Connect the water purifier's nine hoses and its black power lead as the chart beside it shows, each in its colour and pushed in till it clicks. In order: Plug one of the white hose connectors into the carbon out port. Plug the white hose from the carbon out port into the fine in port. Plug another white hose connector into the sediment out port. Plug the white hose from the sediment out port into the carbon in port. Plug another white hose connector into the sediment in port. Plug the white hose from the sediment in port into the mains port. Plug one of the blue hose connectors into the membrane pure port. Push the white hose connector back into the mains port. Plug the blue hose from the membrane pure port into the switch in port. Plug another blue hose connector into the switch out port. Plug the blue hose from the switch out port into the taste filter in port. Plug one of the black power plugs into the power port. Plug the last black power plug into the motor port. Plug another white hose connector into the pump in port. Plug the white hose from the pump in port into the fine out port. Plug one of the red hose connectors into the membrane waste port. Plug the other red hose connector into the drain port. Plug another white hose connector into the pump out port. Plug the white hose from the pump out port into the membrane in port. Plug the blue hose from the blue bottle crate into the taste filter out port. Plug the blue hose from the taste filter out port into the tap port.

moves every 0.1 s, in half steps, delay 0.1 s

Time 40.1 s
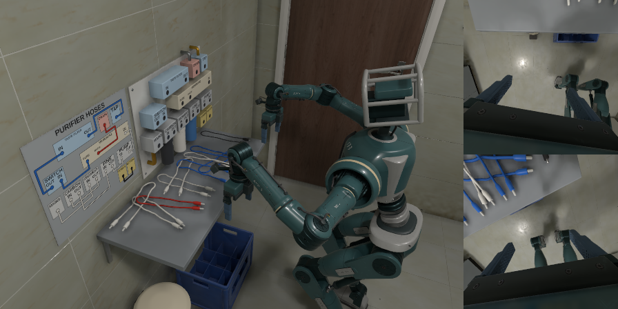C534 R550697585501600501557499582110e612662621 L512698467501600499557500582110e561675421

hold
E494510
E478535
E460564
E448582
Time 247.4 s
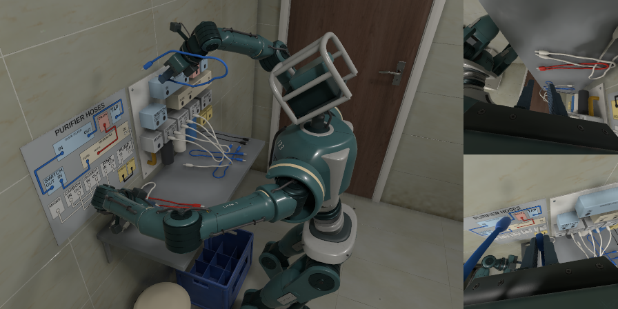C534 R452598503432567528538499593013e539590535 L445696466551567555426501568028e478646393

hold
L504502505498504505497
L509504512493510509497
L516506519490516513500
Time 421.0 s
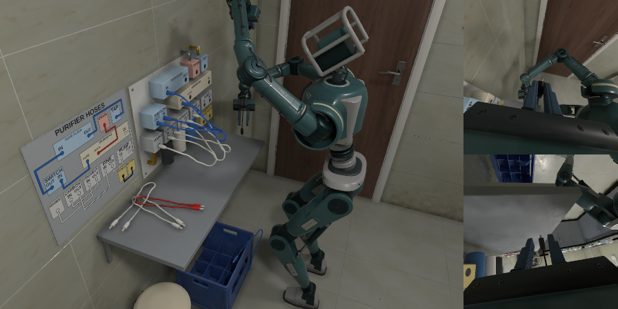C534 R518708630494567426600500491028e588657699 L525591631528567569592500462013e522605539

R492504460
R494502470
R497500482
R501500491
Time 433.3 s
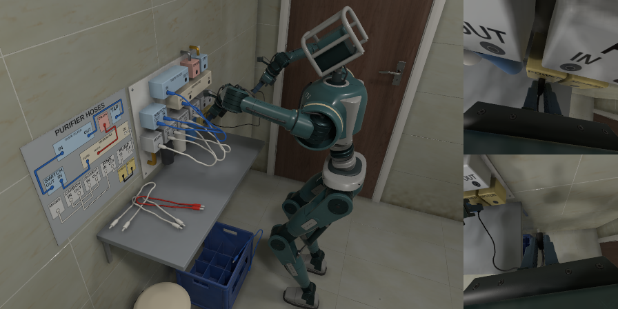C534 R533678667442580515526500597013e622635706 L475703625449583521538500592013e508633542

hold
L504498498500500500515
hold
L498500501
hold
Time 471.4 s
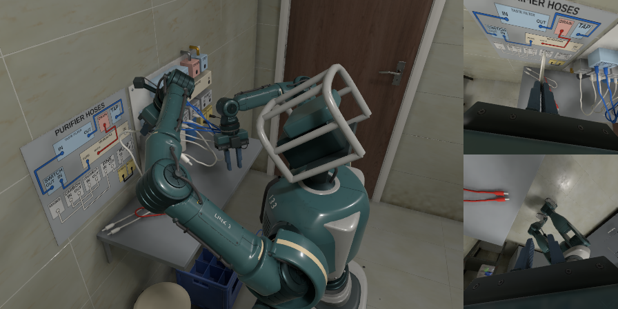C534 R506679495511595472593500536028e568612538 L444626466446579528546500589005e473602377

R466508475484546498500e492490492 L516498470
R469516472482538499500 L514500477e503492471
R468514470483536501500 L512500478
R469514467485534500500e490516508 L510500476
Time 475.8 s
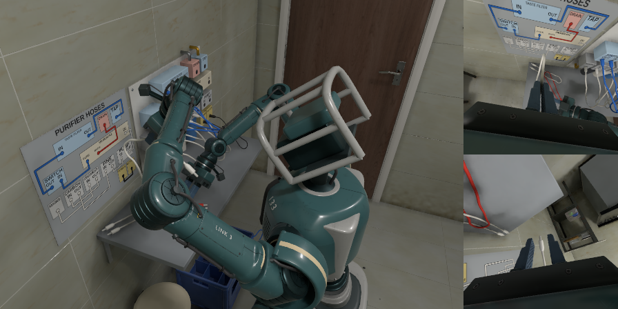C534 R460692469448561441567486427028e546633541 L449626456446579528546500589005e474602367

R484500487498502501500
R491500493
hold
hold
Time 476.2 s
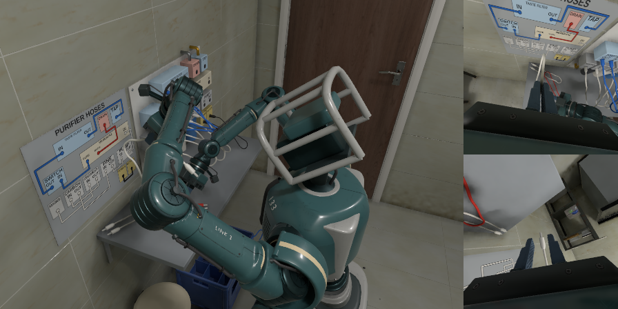C534 R457692467447561440566485427028e543632540 L449626456446579528546500589005e474602368

hold
hold
R490502491
R478502483
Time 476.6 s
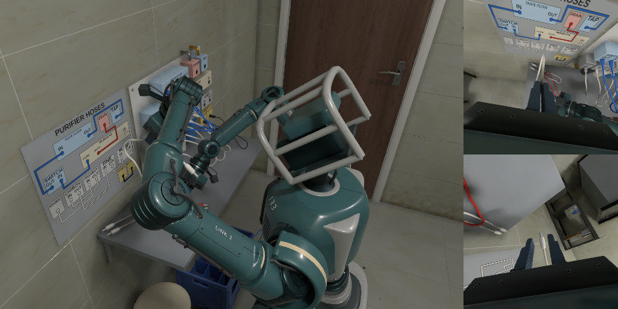C534 R457692467447561440566485426028e542632540 L449626456446579528546500589005e474602368

R468502474498500501500
R465500473
R471500477498500501500
R478500483
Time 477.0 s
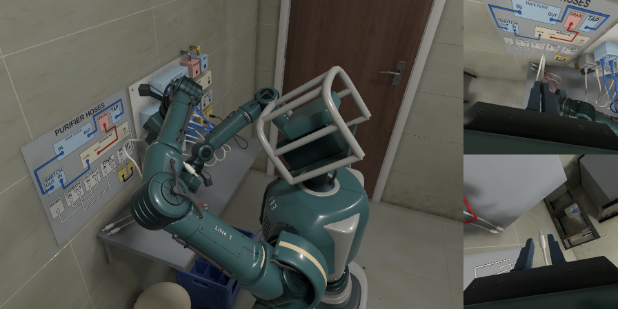C534 R450692462447560440566485427028e535633536 L449626456446579528546500589005e474602368

R485500489
R491500493
hold
hold
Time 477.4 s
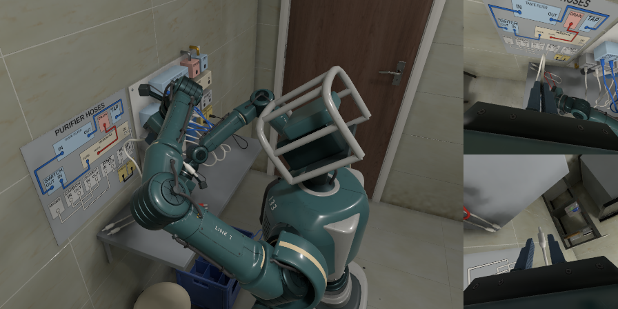C534 R447692460447560440566485427028e533633534 L449626456446579528546500589005e474602368

hold
hold
hold
R501500502
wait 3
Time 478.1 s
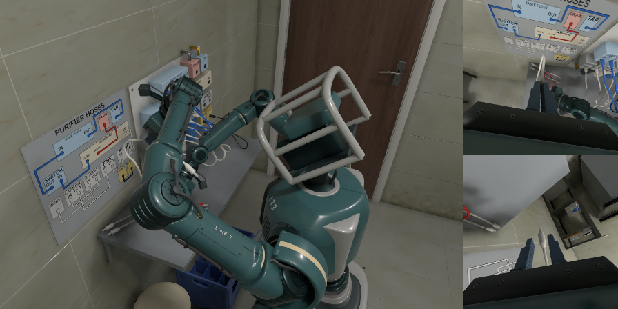C534 R447692460447560440566485427028e533633534 L449626456446579528546500589005e474602368

R495500493496500502500
R488500488494502502500
R486500486
R486498488
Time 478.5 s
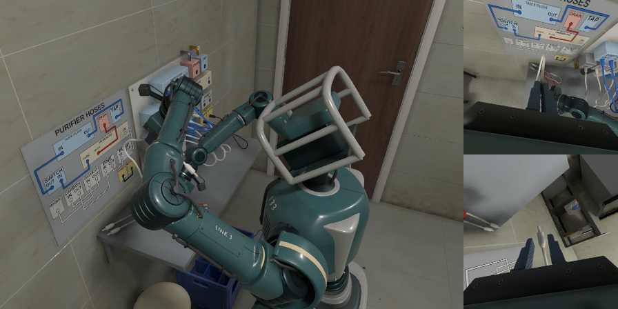C534 R446692458446558439566483427028e532634534 L449626456446579528546500589005e474602367

R491498493
hold
R500500500
R502500499500500500472
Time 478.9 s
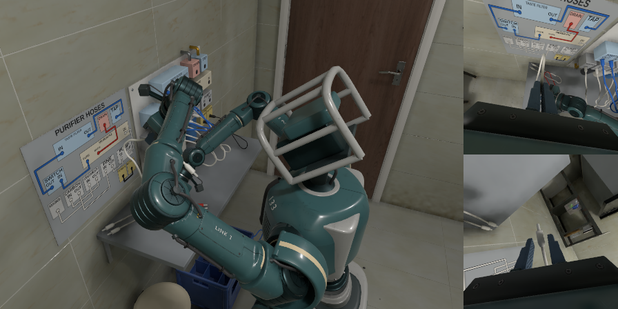C534 R444692457446558439566483427028e530634533 L449626456446579528546500589005e474602368

hold
hold
hold
hold
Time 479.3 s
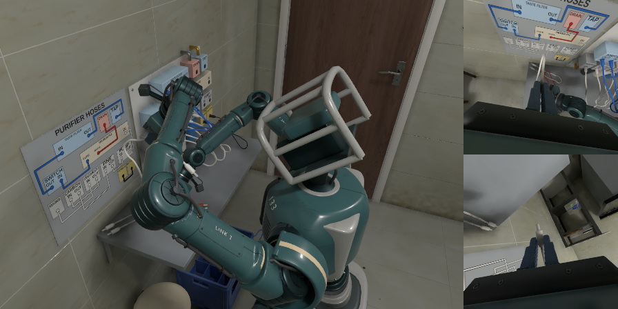C534 R444692457446558439566483427013e530634533 L449626456446579528546500589005e474602367

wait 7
L496502491500502500500
L495506483500506500500
L493506477500506500500
R500498500 L493506477501506502500
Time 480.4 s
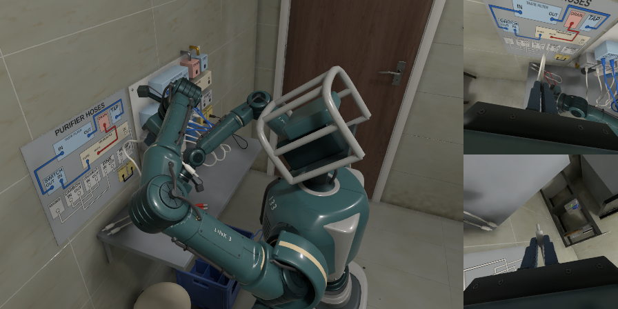C534 R444692457446558439566483427013e530634533 L448626453446579530548500588005e473603364

R501492502503496497500 L489508474501508502500
R503484503510492494500 L488510466500510500500
R506476504515488489500 L487512462500510500500
R507468506521486487500 L487512462500510500500
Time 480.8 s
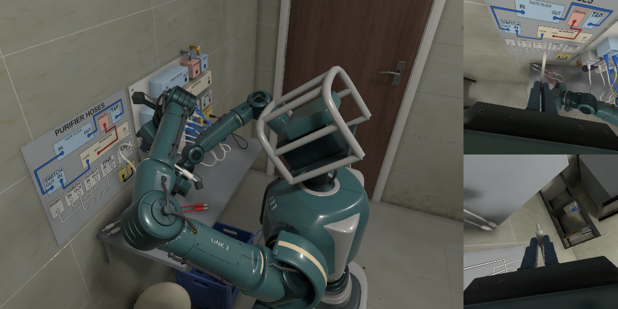C534 R445690457450562439568485428013e530632532 L446628447448578533554500584005e471607355

R508464510522484484500 L487512462500510500500
R508462510524484484500 L487512458501512502500
R508460510524484486500e488458470 L487512458501512502500e499522446
R510460509525484487500 L485514459500512500500e501522450
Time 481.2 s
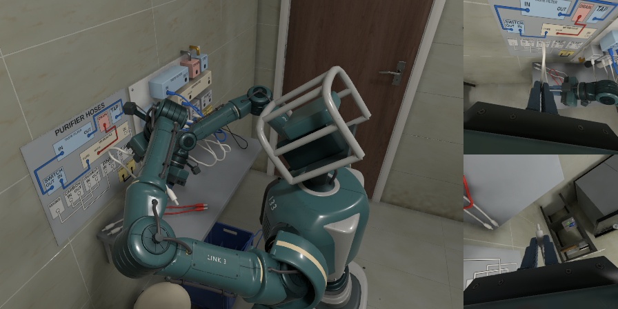C534 R446683459463575445574488434013e528627529 L444630440450578538560500580005e469611347

R509460511525484487500 L486514460500512500500
R509462511527484487500 L486514460501512502500
R506460510527484487500 L486514460501512502500
R506458510526484489500 L487516462501512502500
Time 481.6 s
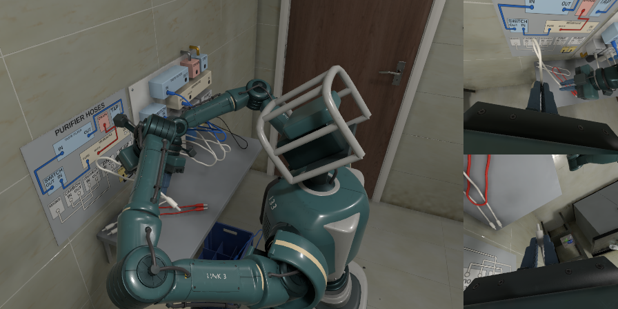C534 R449674461478589459581493442013e525617519 L440634430453577543568500574005e470618334

R506458510526484489500 L488518466501514502500
R507458512526484489500 L490520470503516503500
R505458513526484489500 L489520474503516503500
R503458512527482491500 L491520478503516503500
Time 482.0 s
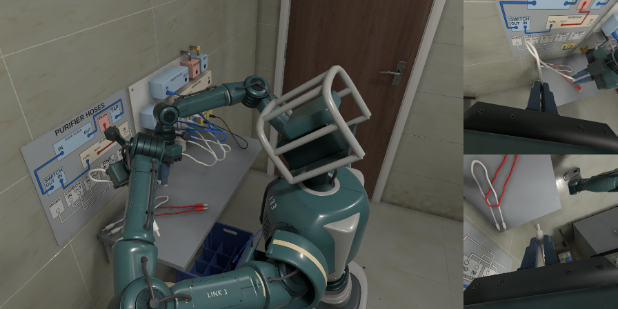C534 R450665464489596475587497451013e522611511 L438638423457575550575500566005e471626326

R503458512527482491500 L493522483503516503500
R503456512527480491500e487478449 L495522487503516503500
R503458512524480490500e489480448 L496520491504516505500
R501458513523480493500 L497522493506514504500
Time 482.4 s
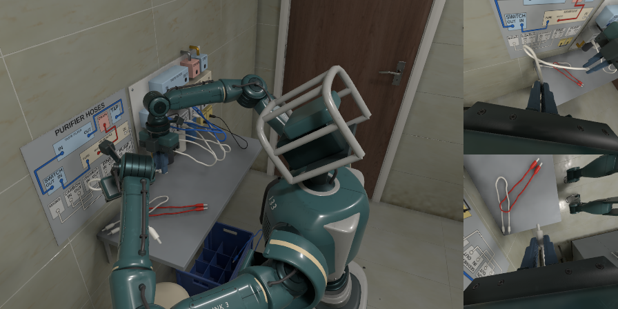C534 R451657466497600491592499462013e520608503 L437642420461573556582500558005e473630321

R499458513523480493500 L498522494505514502500
R499458513523478493500 L497522497505516502500
R499458513524478495500 L497522499505516502500
R496458512524478496500 L499522503506516504500
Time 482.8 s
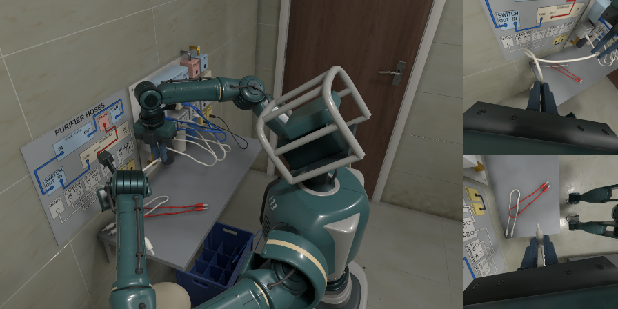C534 R451647469503599511598499479013e517605491 L436647418466569564588500547005e475637316

R496458512524478496500 L502522506506516504500
R496458512524478496500 L501524508505516502500
R495458515525480498500 L504524514507514501500
R495458513523480499500 L505524522508514503500e499510498
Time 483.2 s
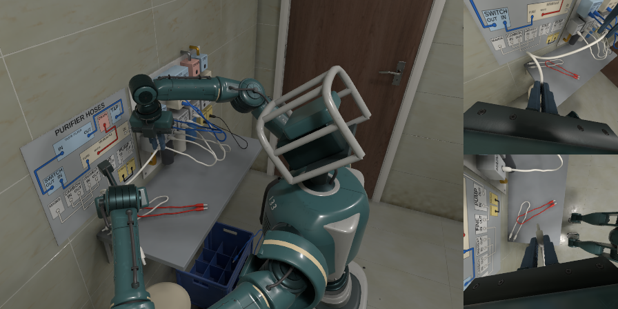C534 R450639472502596527600500493013e516604484 L436651420472566570593500537005e475640314

R495456513524478501500 L507522527508514503500e496508502
R493456514524476501500 L510520530508514503500e492508508
R491454515522476502500 L512520534508512503500e489508511
R491452515520476502500 L512520538507510501500e486506514
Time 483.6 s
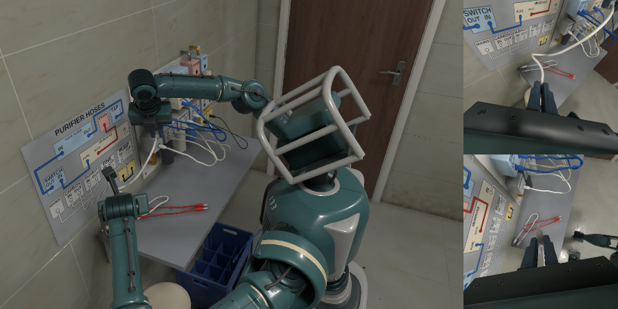C534 R449630475496590544600500509013e517601478 L438656425478561576596500527005e474642315

R488452514519474505500 L511518543507510501500e484506518
R486450514519474505500 L512516545510510502500e484504520
R485450515518474506500 L512514540509508501500e484506520
R485450515518474506500 L513514536507506501500e485504521
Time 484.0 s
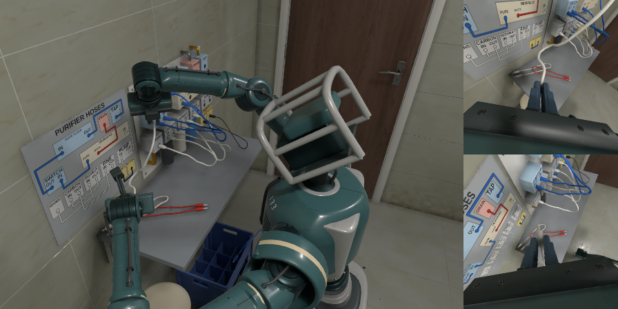C534 R446618478483580557595500530013e521597475 L440661435484556581598500519005e470644320

R483448516516472506500 L511512537505506502500
R481448517514472507500 L510512535505506502500
R480448515512472508500e522482506 L507510527504504500500
R482452514511474506500e520482507 L507508521504504500500
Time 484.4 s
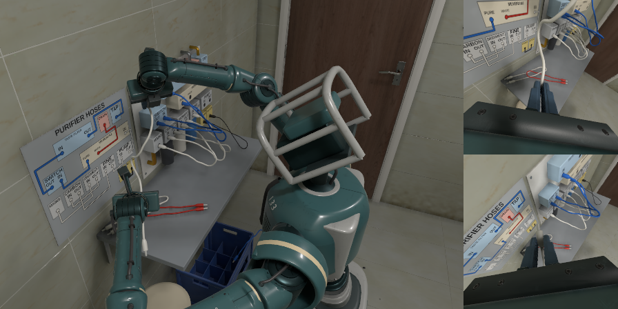C534 R442606481467572560587500549013e525594476 L443663442487552584599500515005e467644324

R487464510509480505500e514488507 L507506517504504500500
R490476506506486504500 L504504516
R494488502503492503500 L502502510
R498492501 L502500504
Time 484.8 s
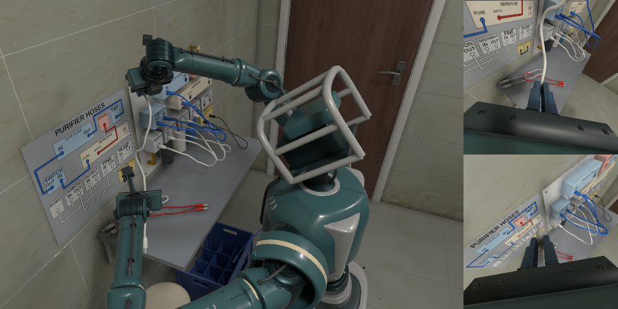C534 R439599483456567559580499560013e527592477 L444664446489550586599500513005e466645326

hold
L500500500
hold
hold
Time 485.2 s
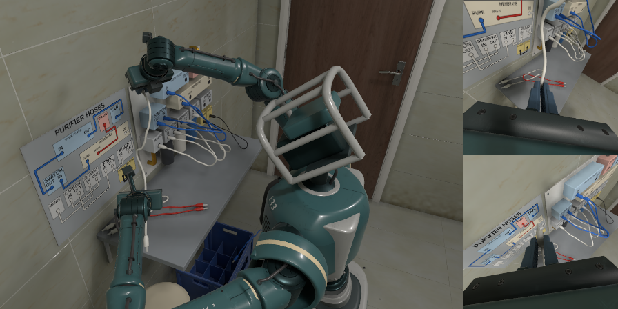C534 R439599483455567559580500560013e527592477 L444665446489550586599500513005e466645326

R500500500500498500500
hold
hold
L504504516504500500500
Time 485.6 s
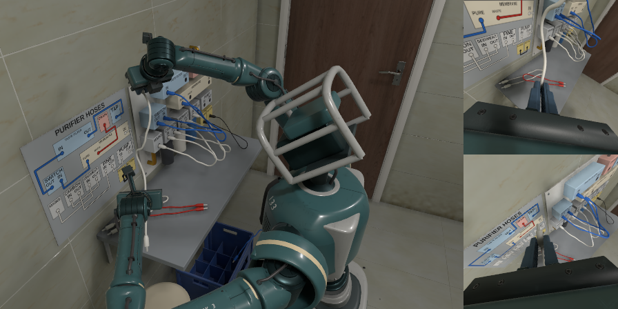C534 R439599483455567559579500561013e527592478 L444665446489550586599500513005e466645326

L509508531507500501500
L511510543507500501500
L513510547507500501500
L514512548509500501500
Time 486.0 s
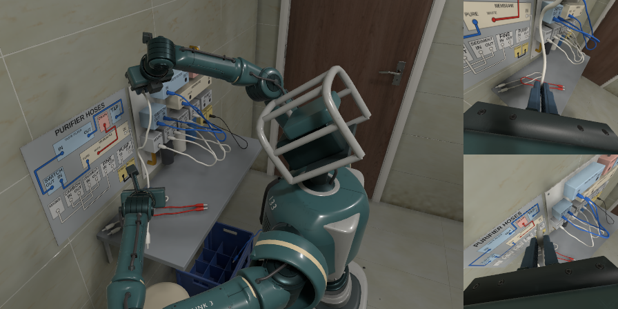C534 R439599483455567559579500561013e527592478 L446666453488546588599500513005e462645332

L511510547509500501523
L508508540507500501500
L508508529506500500500e491498525
L504504516504500500500e495498515
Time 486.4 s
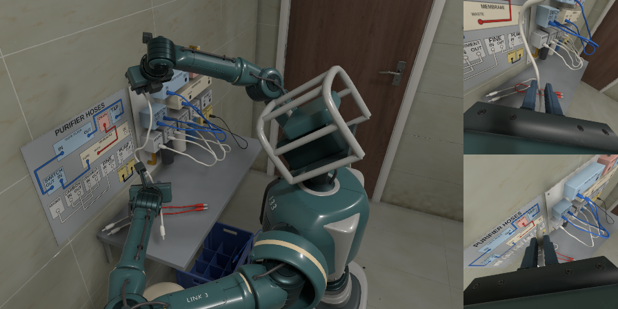C534 R439599483455567559579500561013e527592478 L448668462488541590599500513026e459646338

L502500506
hold
L500498496
L496494480497498499500
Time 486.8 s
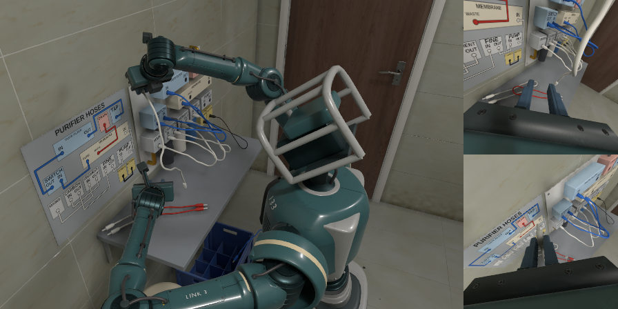C534 R439599483455567559579500561013e527592478 L448669464488540591599500513028e459647338

L495490463496494500500
L493486447494492500500
L493486436491492499500
L491484432490492498500
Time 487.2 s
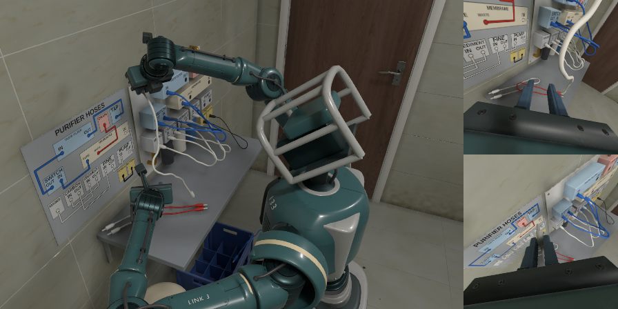C534 R439599483455567559579500561013e527592478 L447667457485543589599500517028e462645333

L490488435490488498500
L488494444485482495500
L487504458480478493500
L484510476477474492500e499474507
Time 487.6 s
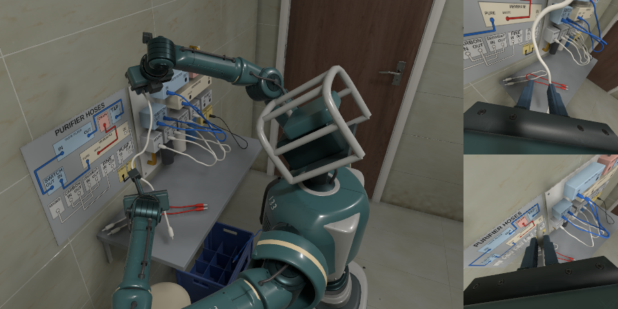C534 R439599483455567559579500561013e527592478 L445664443478550583597500526028e468644323

L485518489477472492500e490468528
L485520495476470490500
L485520495478470488500
L487520495479472487500
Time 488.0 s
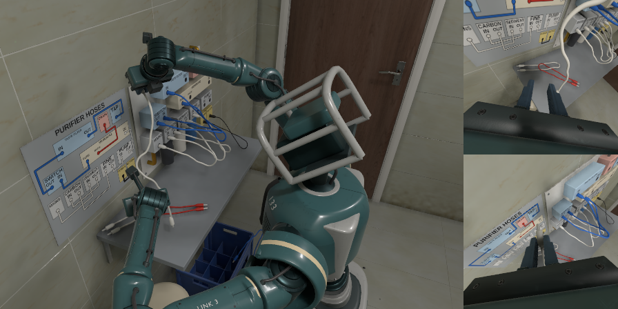C534 R439599483455567559579500561013e527592478 L442668439465567566588500547028e465636329

L487518495479472487500
L489518494479470485500
L491520493480472482500
L491520493482472482500
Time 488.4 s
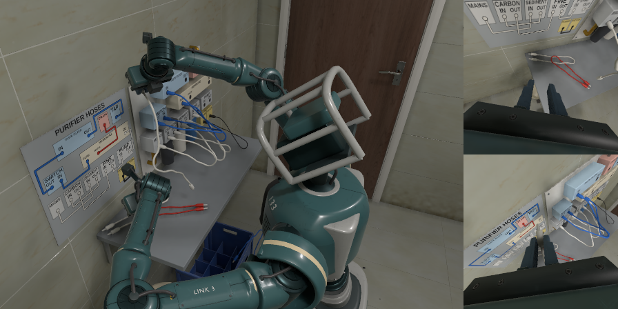C534 R439599483455567559579500561013e527592478 L439672438461580546576500565028e462632338

L489518494482472482500
L491518495483472481500
L491518495485472480500
L491518495485470480500e495486539
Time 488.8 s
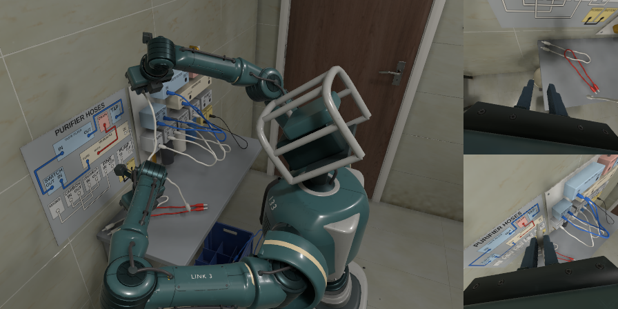C534 R439599483455567559579500561013e527592478 L437676436464589529563500578028e461630345

L493518494485470480500
L494516496489472479500
L494518496490472476500
L494516496490472476500
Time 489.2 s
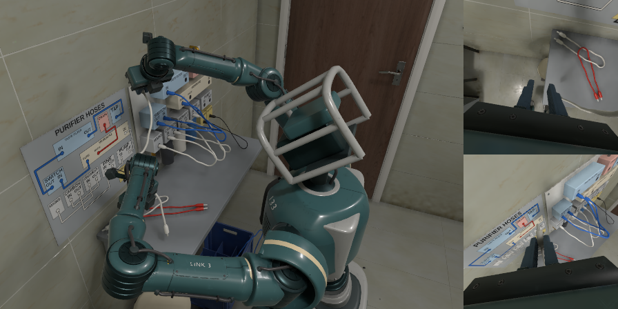C534 R439599483455567559579500561013e527592478 L435680435476596512542499591028e459629355

L494516496490472476500
L495516498493472477500
L495516498495472476500
L495516498496472476500
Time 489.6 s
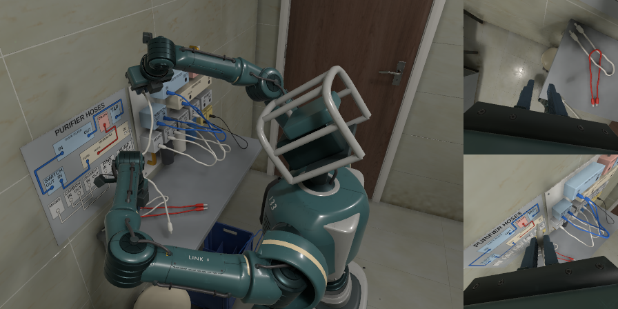C534 R439599483455567559579500561013e527592478 L434683434492600502521500598028e457631361

L496514500498472475500
L496514500498472475500
L496514500500472474500e496512517
L496516500501470476500
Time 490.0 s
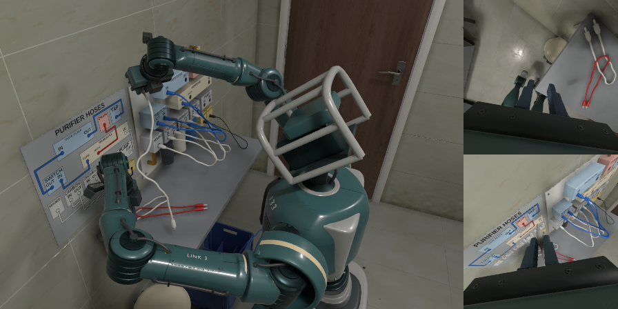C534 R439599483455567559579500561013e527592478 L433686434508600500503500600028e456634365

L494514502503470475500
L495514504505472474500
L495514504505472476500
L494512502505472476500
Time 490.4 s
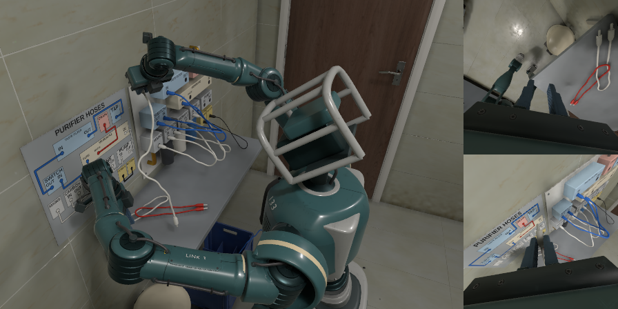C534 R439599483455567559579500561013e527592478 L432689435529596507479500598028e455639367

L493512503507472475500
L493512505510472476500
L493512505510470478500
L492512506512470478500
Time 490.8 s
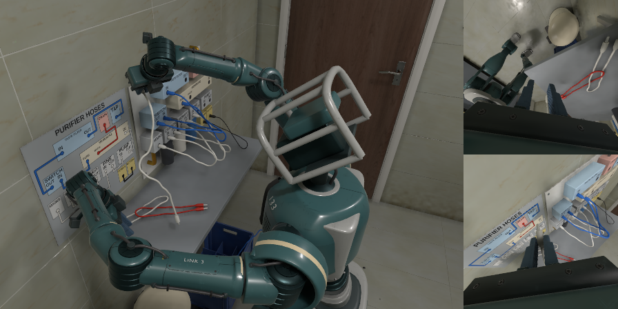C534 R439599483455567559579500561013e527592478 L431692436542588520458500591028e454645366

L492512506512472478500
L490512506513472479500
L490510506516472480500
L491510504515474483500e499518477
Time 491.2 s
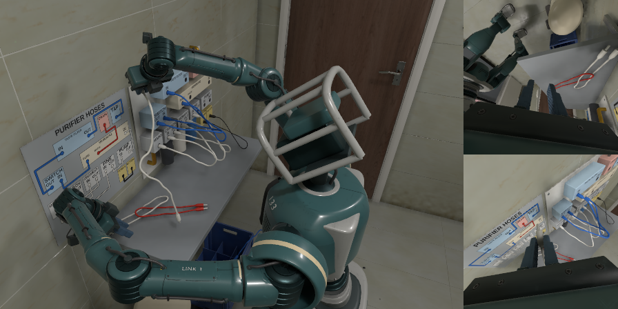C534 R439599483455567559579500561013e527592478 L429694437549580535442500581028e454650363

L491508504514478486500
L493506505511482489500
L495504504508488492500
L497502503505492496500
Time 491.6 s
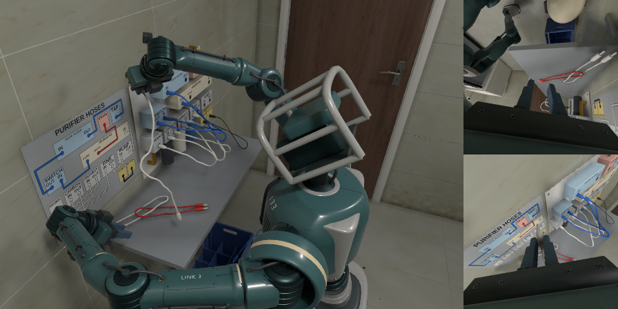C534 R439599483455567559579500561013e527592478 L427696438550570551429500570028e454654359

L498500501503496497500
hold
L500502500
hold
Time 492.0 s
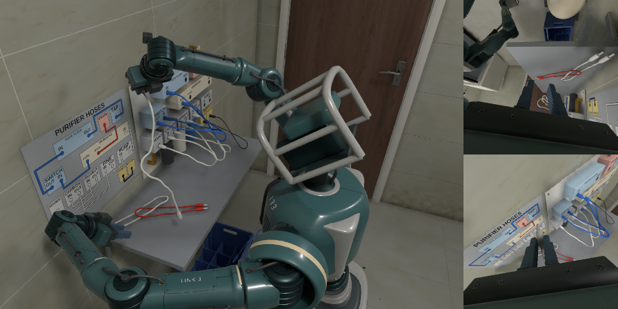C534 R439599483455567559579500561013e527592478 L427696438550567555426500568028e454655357

hold
hold
hold
hold
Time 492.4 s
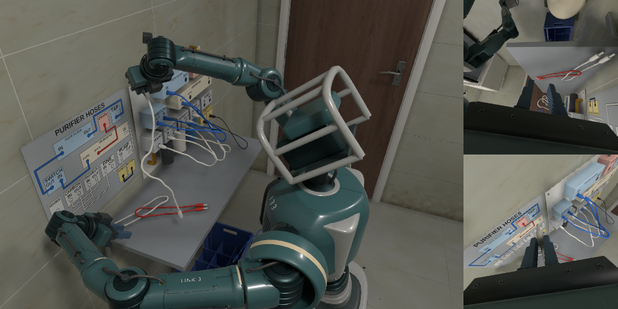C534 R439599483455567559579500561013e527592478 L427696438550567554426500568028e454655358

hold
hold
hold
hold
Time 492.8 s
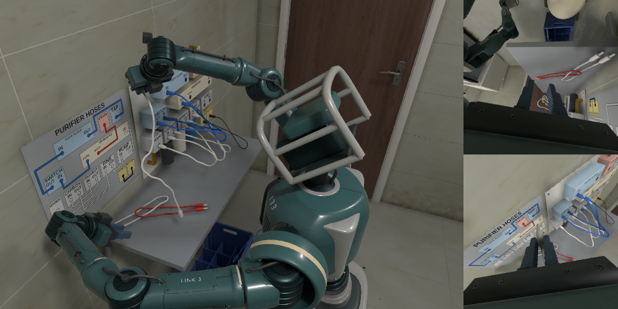C534 R439599483455567559579500561013e527592478 L427696438550567554426500568028e454655358

hold
hold
hold
hold
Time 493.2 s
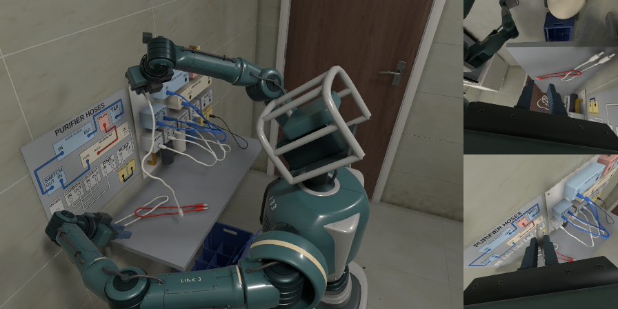C534 R439599483455567559579500561013e527592478 L427696438550567554426500568028e454655358

hold
hold
hold
hold
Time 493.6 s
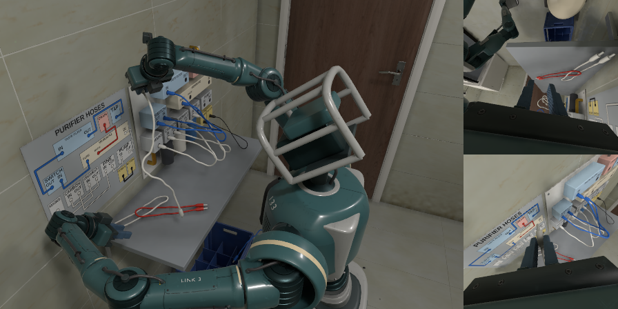C534 R439599483455567559579500561013e527592478 L427696438550567554426500568028e454655358

hold
hold
hold
hold
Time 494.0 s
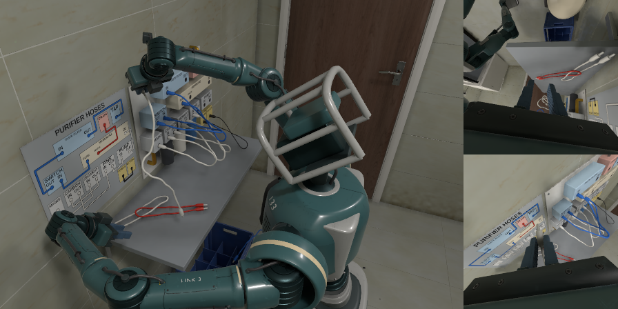C534 R439599483455567559579500561013e527592478 L427696438550567554426500568028e454655358

hold
hold
hold
hold
hold
